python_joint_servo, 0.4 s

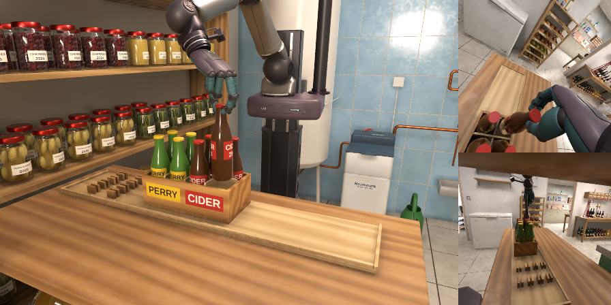R joints 16 44 5 64 35 67 -91, 657 -19 290, 0 0 -100, 41 91 0, 19, tips 15 30 124, 24 63 125, 6 64 125, -10 43 56, -22 42 51. Torso joints 764. Camera 1387 251 410, -91 -31 -28, -32 95 0
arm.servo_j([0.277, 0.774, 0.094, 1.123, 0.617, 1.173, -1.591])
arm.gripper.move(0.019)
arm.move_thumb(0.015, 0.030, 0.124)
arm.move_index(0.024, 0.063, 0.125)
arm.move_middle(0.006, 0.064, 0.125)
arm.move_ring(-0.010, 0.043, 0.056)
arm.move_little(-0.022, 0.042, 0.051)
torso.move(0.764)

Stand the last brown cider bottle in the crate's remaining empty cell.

arm.servo_j([0.286, 0.802, 0.106, 1.171, 0.627, 1.105, -1.642])
arm.gripper.move(0.004)
arm.move_thumb(0.017, 0.051, 0.117)
arm.move_index(0.022, 0.053, 0.122)
arm.move_middle(0.006, 0.054, 0.121)
arm.move_ring(-0.011, 0.043, 0.056)
arm.move_little(-0.021, 0.041, 0.051)
